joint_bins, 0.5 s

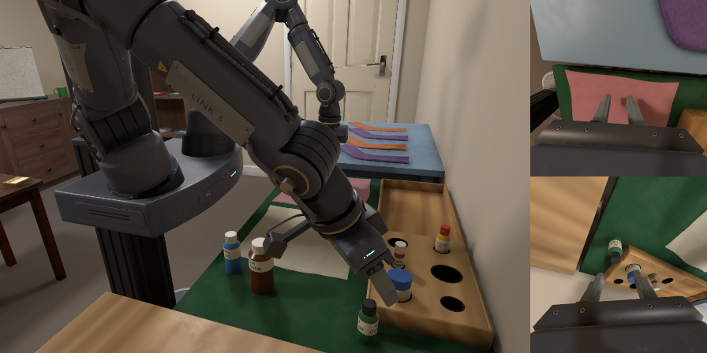R joints 31 40 17 95 -12 23 -48, 565 -289 103, 40 28 -87, -56 83 0, 54. L joints 27 33 8 114 -45 34 -73, 392 323 59, 0 0 -100, 100 -2 0, 28. Torso joints 513. Base. Camera 559 -694 418, -33 87 -37, 94 34 -4

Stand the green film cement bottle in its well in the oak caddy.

138 130 135 128 129 127 117 125 128 128 128 128 128 128 128 65 128 128 128 128
